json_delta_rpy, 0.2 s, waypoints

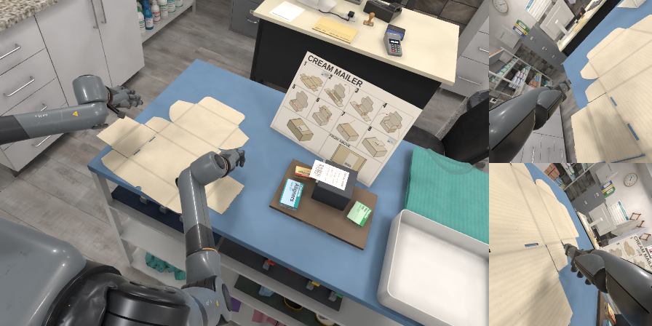R 657 -174 885, 15 -33 -93, 98 14 10, 0, tips 67 95 80, 27 81 105, 6 85 111, -16 79 106. L 675 225 964, 1 17 -99, -100 1 -1, 27, tips 58 -103 74, 33 -140 100, 6 -153 101, -22 -144 97. Base. Camera 15 -315 1767, 62 10 -78, 31 -94 12

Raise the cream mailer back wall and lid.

{"right": {"position": {"x": 0.0, "y": 0.1, "z": 0.1}, "thumb": {"thumb_x": -0.3, "thumb_y": 0.5, "thumb_z": -0.4}, "index": {"index_x": 0.2, "index_y": -0.1, "index_z": 0.0}, "middle": {"middle_x": 0.0, "middle_y": -0.1, "middle_z": 0.0}, "ring": {"ring_x": -0.1, "ring_y": 0.2, "ring_z": 0.1}}, "left": {"position": {"x": 8.4, "y": 1.7, "z": -49.6}, "rotation": {"roll": 0.5, "pitch": -0.7, "yaw": 0.0}, "thumb": {"thumb_x": -0.2, "thumb_y": -0.1, "thumb_z": 0.0}, "index": {"index_x": -0.1, "index_y": -2.2, "index_z": -2.7}, "middle": {"middle_x": 0.0, "middle_y": -0.4, "middle_z": -0.5}, "ring": {"ring_x": -0.1, "ring_y": -0.2, "ring_z": -0.1}}}
